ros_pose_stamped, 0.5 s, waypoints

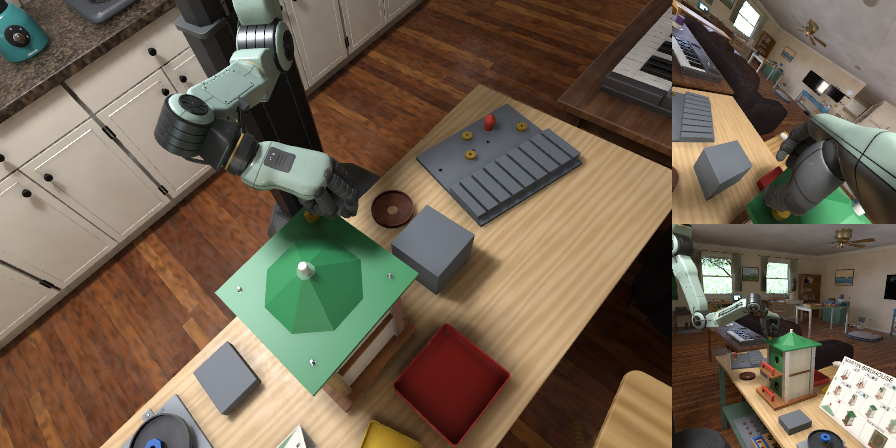R 453 -322 349, 24 9 -97, 90 35 25, 42, tips 25 23 149, 31 83 150, 8 84 150, -13 48 80. Base. Camera 770 -559 915, -43 31 -85, 78 60 -18
pose: {position: {x: 0.4534, y: -0.3222, z: 0.3492}, orientation: {x: 0.558, y: 0.820, z: 0.104, w: 0.073}}
gripper: {position: 0.0415}
thumb: {thumb_x: 0.0254, thumb_y: 0.0231, thumb_z: 0.1495}
index: {index_x: 0.0307, index_y: 0.0834, index_z: 0.1499}
middle: {middle_x: 0.0077, middle_y: 0.0840, middle_z: 0.1502}
ring: {ring_x: -0.0134, ring_y: 0.0482, ring_z: 0.0796}
base: {forward: 0.0000, left: 0.0000, turn_left: 0.000}

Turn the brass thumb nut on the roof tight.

pose: {position: {x: 0.4690, y: -0.3477, z: 0.3482}, orientation: {x: 0.558, y: 0.819, z: 0.107, w: 0.075}}
gripper: {position: 0.0363}
thumb: {thumb_x: 0.0202, thumb_y: 0.0295, thumb_z: 0.1486}
index: {index_x: 0.0306, index_y: 0.0835, index_z: 0.1499}
ring: {ring_x: -0.0135, ring_y: 0.0481, ring_z: 0.0792}
base: {forward: 0.0001, left: 0.0000, turn_left: 0.000}
